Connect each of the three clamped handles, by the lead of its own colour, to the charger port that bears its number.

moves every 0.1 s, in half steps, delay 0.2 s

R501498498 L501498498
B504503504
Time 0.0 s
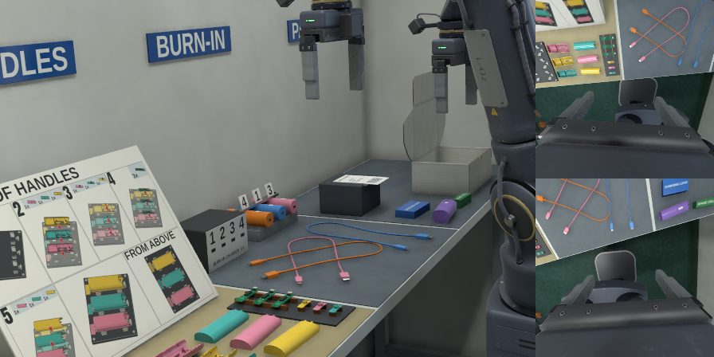C512 R585548614500600500564500577110e663485605 L523532558500600500564500577110e563485491

B514510515
R498500499 B527520529
B537527539
B541530544
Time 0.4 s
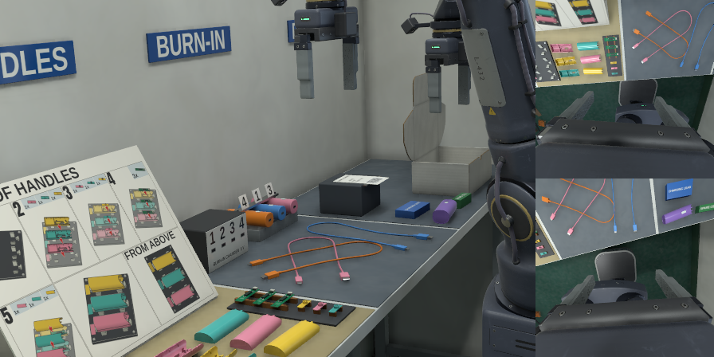C512 R579548613499600500562500579110e658485606 L519531555500600500562500579110e561485490

B537528540
B530523532
B517513519
hold
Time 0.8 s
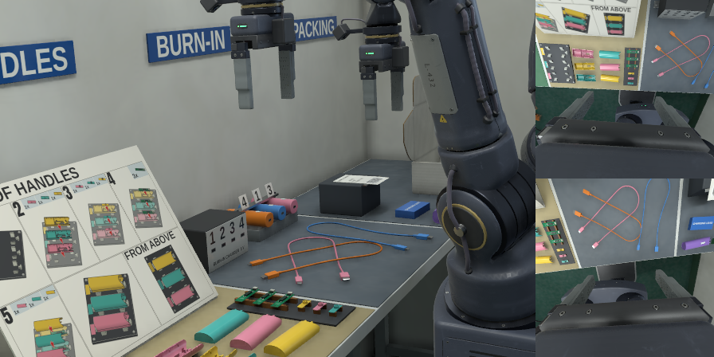C512 R547549607500600500552500586110e629485610 L494532541500600500552500586110e546485483

hold
hold
hold
L496502500
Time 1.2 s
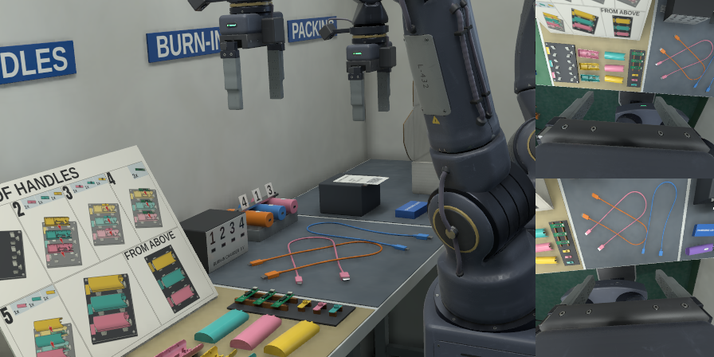C512 R544548605500600500550500587110e622485610 L492532539500600500550500587110e543485480

hold
hold
R493506500500498500460 L505498492
R480518501500496500460 L508500481
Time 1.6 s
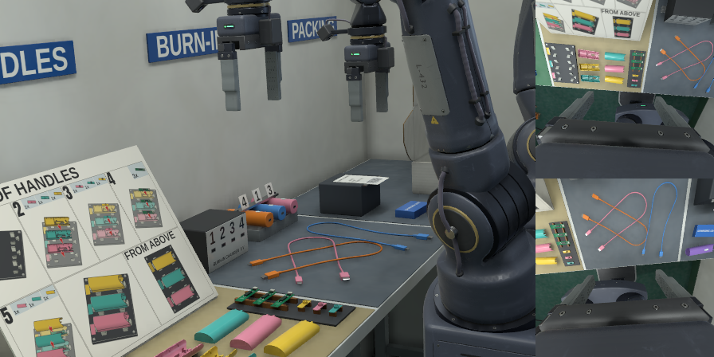C512 R543548605500600500550500587110e621485610 L492532539500600500550500587110e542485480

R462534504500486500460 L512500463
R446548506502474501460 L517498449
R429564506502464501460 L518498447
R417572506502456501460 L517498456
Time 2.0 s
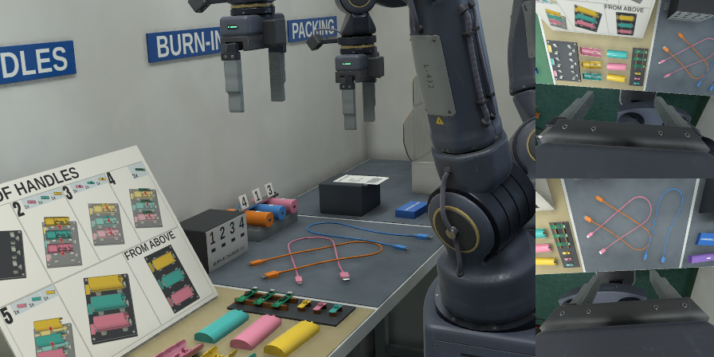C512 R538552606500600500546500589089e616485611 L493532535500600500550500587110e545485477

R414578508503452502460 L512500470
R412580507503450502500 L509498479
R414582508501452503500
R416582508501452503500
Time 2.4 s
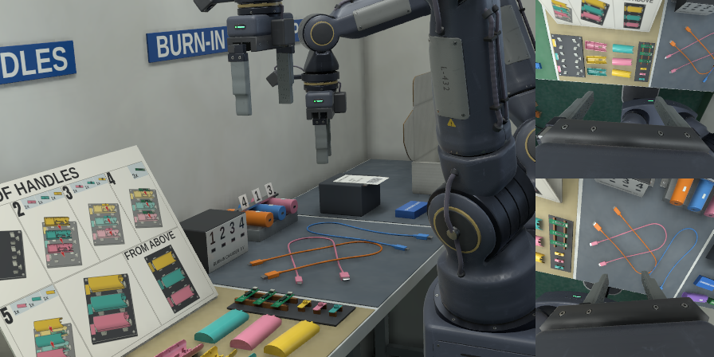C512 R519570608500600502511498599052e596488614 L496532525500600500550500587110e550485471

R418584509502452504500
R421586508502452504500
R431582508502456504500
R439578506501460503500
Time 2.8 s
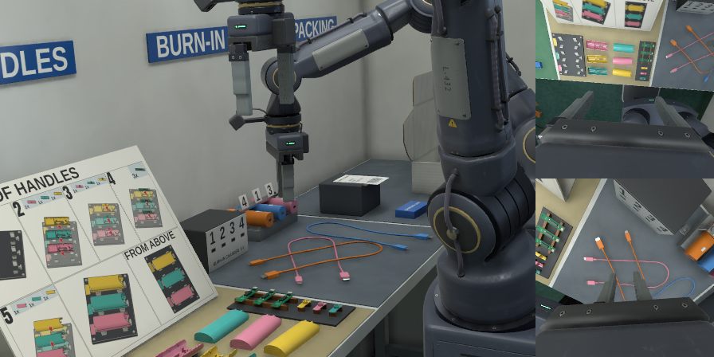C512 R500589610498600502476498597030e575499618 L496532524500600500550500587110e551485470

R453566503501474503500
R467552503501488503500
R480534501
R491516503502498501500
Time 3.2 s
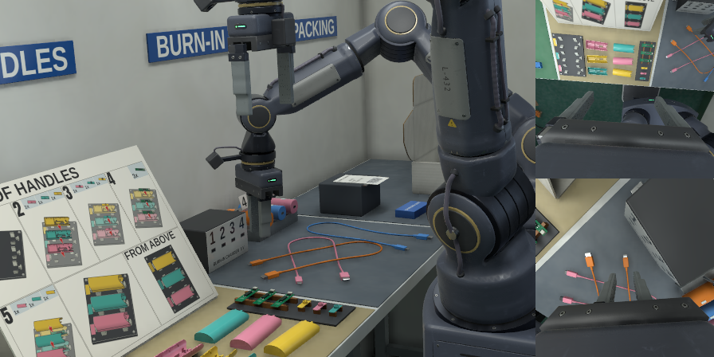C512 R489603611497600502454497589030e561511620 L496532524500600500550500587110e551485470

R496508502
R498504499 L503500499
hold
hold
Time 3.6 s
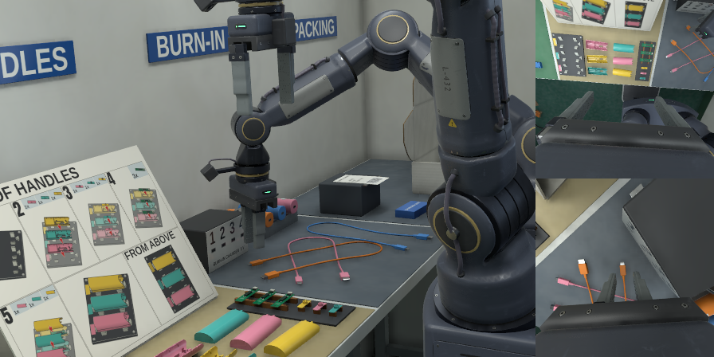C512 R485609611497600503452496587030e557515620 L496532524500600500550500587110e551485470

R502498501
hold
hold
R503498499
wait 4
R503498499 L504498500
R504498500 L506496499
hold
hold
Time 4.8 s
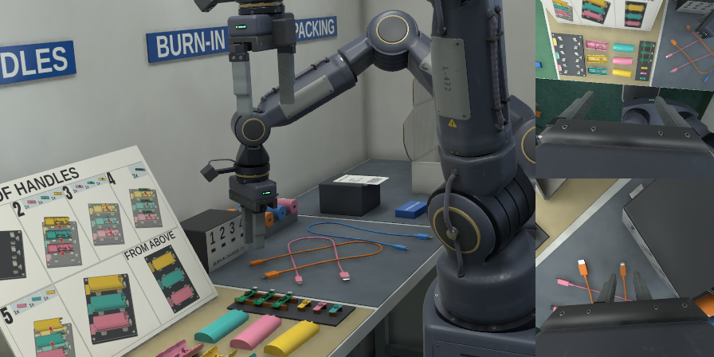C512 R485609611496600503452496587030e557515620 L496532524500600500550500587110e551485470

hold
R503504499500500500495
R503512499
R506524499
R506534499497502501500
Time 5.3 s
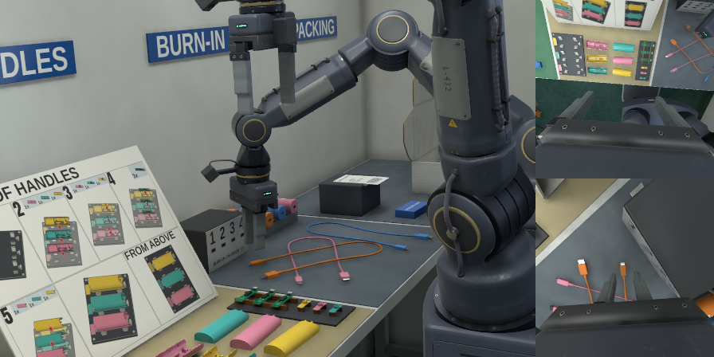C512 R486609611496600503452496587030e557515620 L496532524500600500550500587110e551485470

R506534499
R504526500
R503516499
R503510499
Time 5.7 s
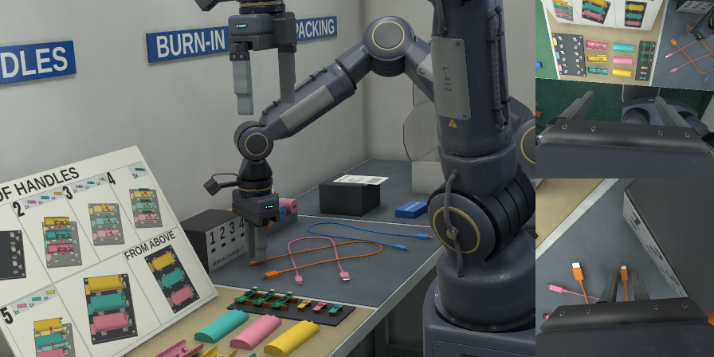C512 R486617611496600501452497588025e555518621 L496532524500600500550500587110e551485470

hold
R500502500
R500502500500500500475
hold
L502500501
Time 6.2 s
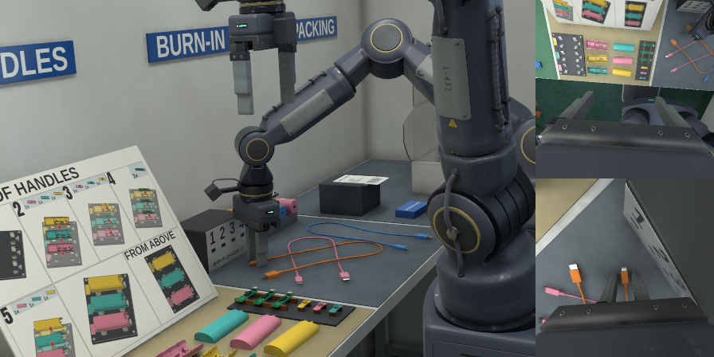C512 R486618611496600501452497588025e555519621 L496532524500600500550500587110e551485470

hold
R501500503
hold
R501500503502500501500
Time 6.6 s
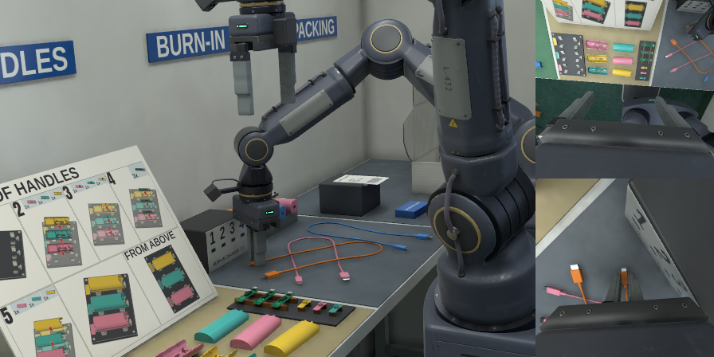C512 R486619610497600501452498588012e554519621 L496532524500600500550500587110e551485470

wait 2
R501492506
R503484509
R507470514500508500500
R513460520500518500500
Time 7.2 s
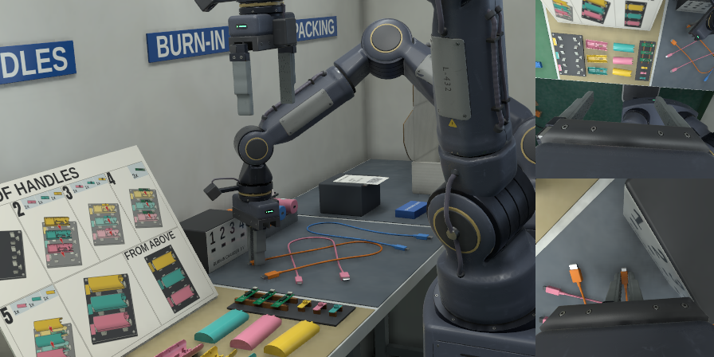C512 R486618611497600502452497588011e555519621 L496532524500600500550500587110e551485470

R519460536499532502500
R526466548499546502500
R534480558497554501500
R539490568499560502500e535484523
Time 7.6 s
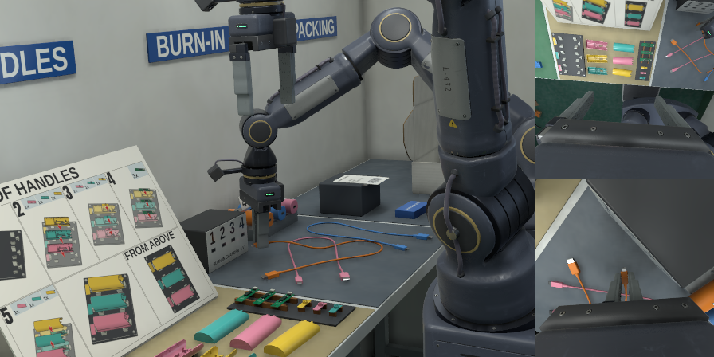C512 R489610617496600502469497595011e559514622 L496532524500600500550500587110e551485470

R543496573499564502500
R541498569499560502500
R533500567499556502500
R521502564501550503500
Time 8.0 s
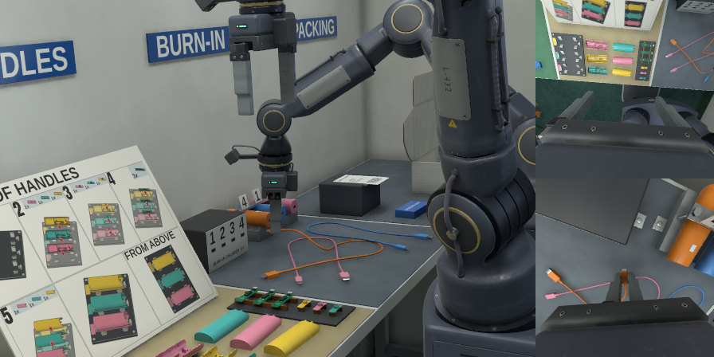C512 R496608630496600502508498600011e567510626 L496532524500600500550500587110e551485470

R508504558501538503500
R497504548501524503500
R493504533500512500500
R495502518500504500500
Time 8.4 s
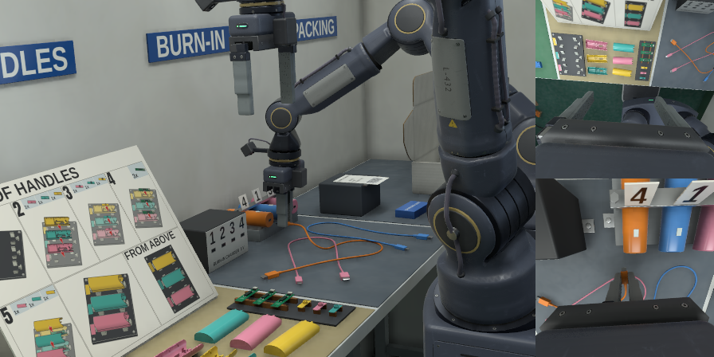C512 R501609645495600504546499589011e570510628 L496532524500600500550500587110e551485470

R499500509
R500498504
hold
hold
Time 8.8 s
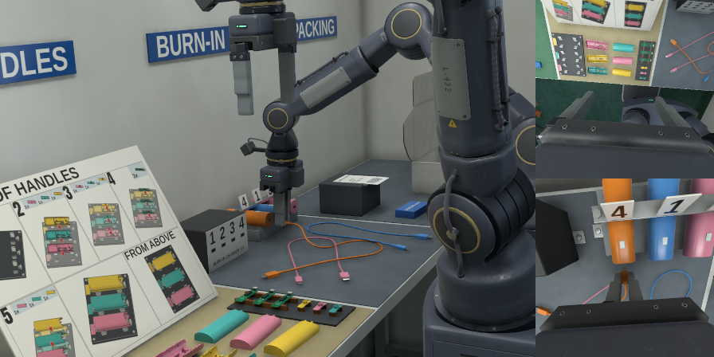C512 R500610649495600504549499587011e569512630 L496532524500600500550500587110e551485470

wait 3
R500498500
R498498503
R497498505
R495498504
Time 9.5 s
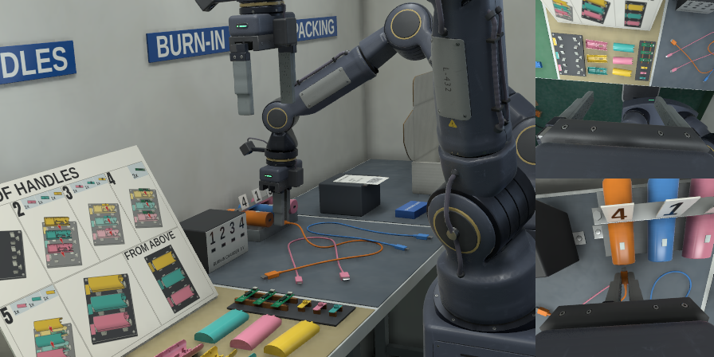C512 R499610650495600504549499587011e568512630 L496532524500600500550500587110e551485470

R493498503
R493498503499500502500
R492498505
R491498506
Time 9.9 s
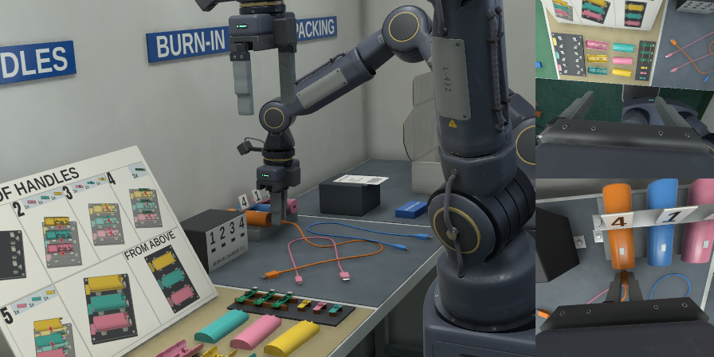C512 R498610650495600503549499587011e567513630 L496532524500600500550500587110e551485470

R488498507
R485498509
R480498513
R476500515
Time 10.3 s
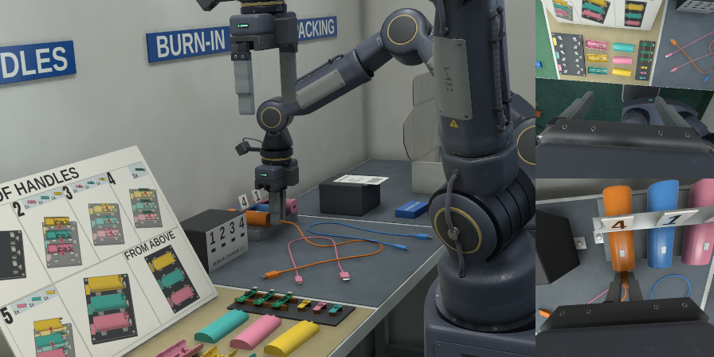C512 R498609651496600502549500587011e566515631 L497532524500600500550500587110e551485470

R499500502501500503500
R499500502504500505500
R499500502502500504500
hold
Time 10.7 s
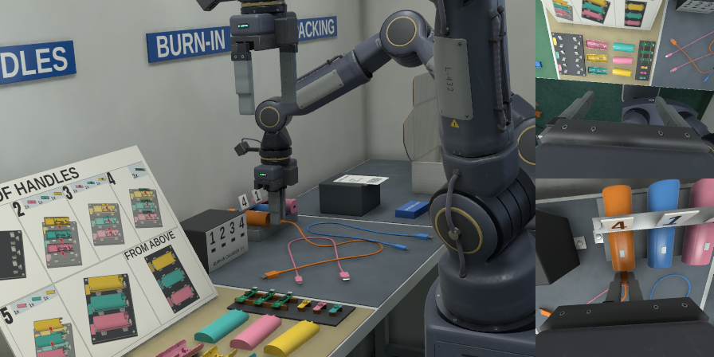C512 R498610651497600501549500587011e566515631 L496532524500600500550500587110e551485470

hold
hold
R499496502504500505500
R500496500
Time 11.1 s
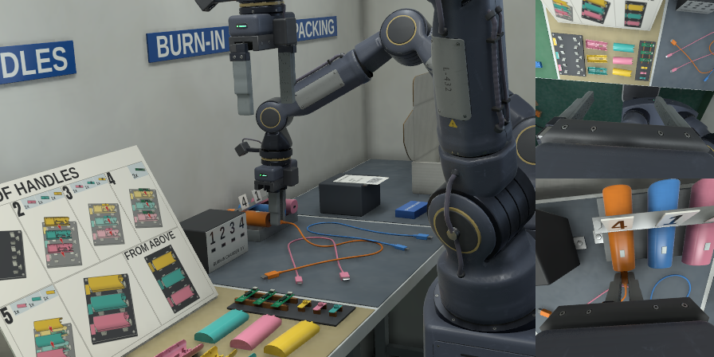C512 R498610651497600502549500587011e566515631 L496532524500600500550500587110e551485470

hold
hold
R503498499
R507498497
R509498497499500502500
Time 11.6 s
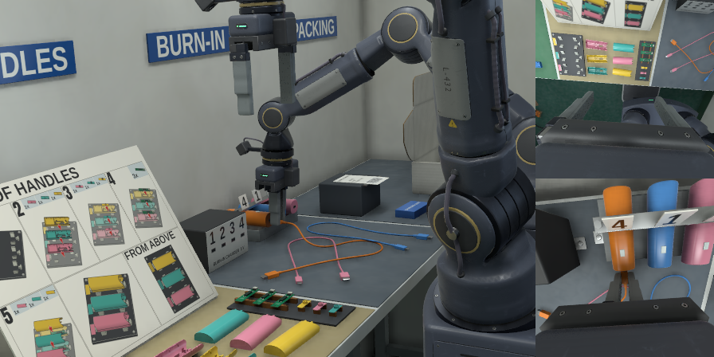C512 R498610651495600503549500587011e567514630 L496532524500600500550500587110e551485470

R509496497
R507498497
hold
hold
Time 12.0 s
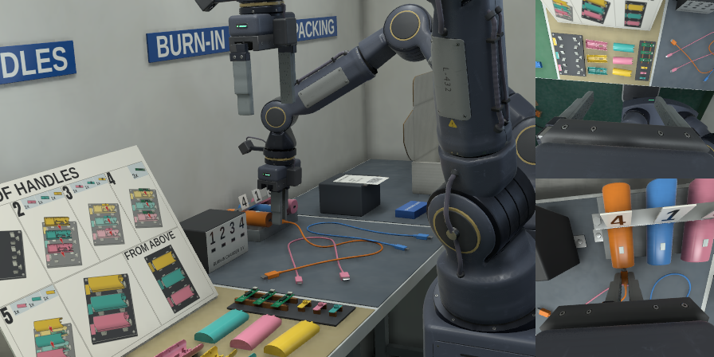C512 R499609650494600503549500587011e568512630 L496532524500600500550500587110e551485470

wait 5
R499500502501502498500
R495500504
R493498503
R492498505
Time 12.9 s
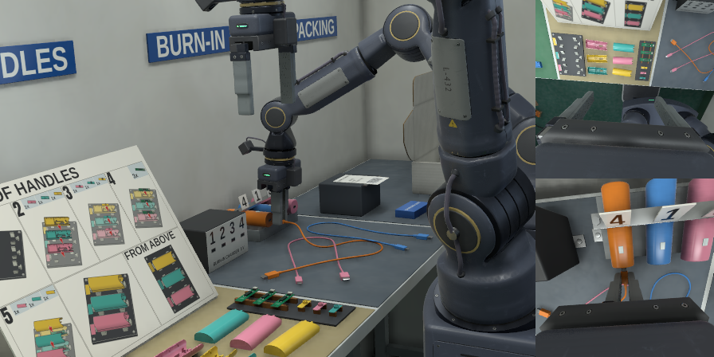C512 R499609650495600503549500587011e568513630 L496532524500600500550500587110e551485470

R492498505
R488498507
R485498509501500503500
R481498511
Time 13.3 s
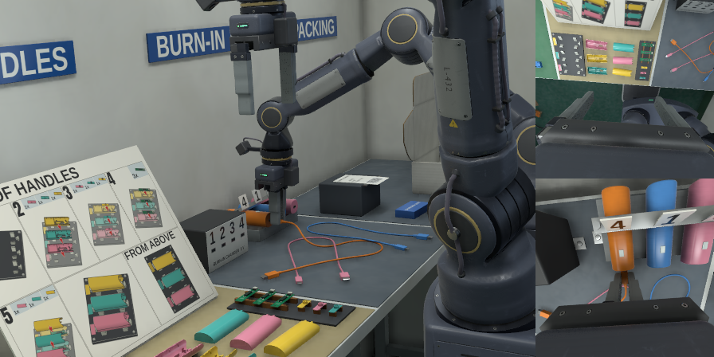C512 R498609651496600503550500587011e567514630 L497532524500600500550500587110e551485470

R476500515
R500500500500500500500
hold
hold
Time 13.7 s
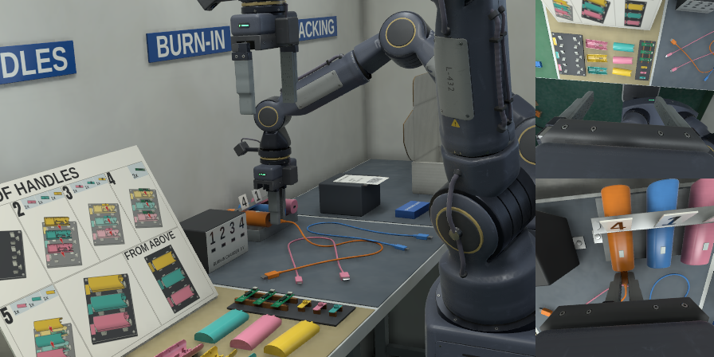C512 R498609651499600501549500587011e565516631 L497532524500600500550500587110e551485470

hold
hold
hold
hold
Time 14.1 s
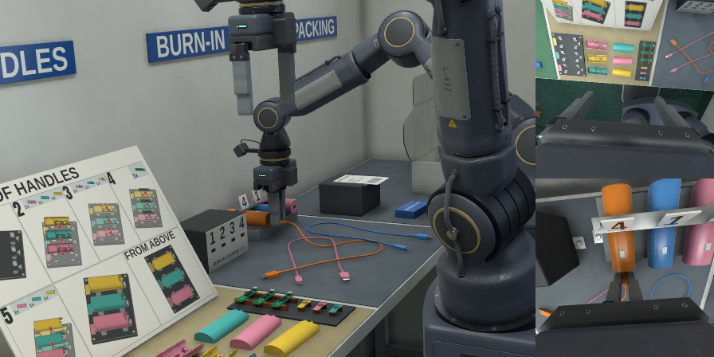C512 R498610651499600501549500587011e565515631 L496532524500600500550500587110e551485470

R502496501
hold
hold
hold
R503498499
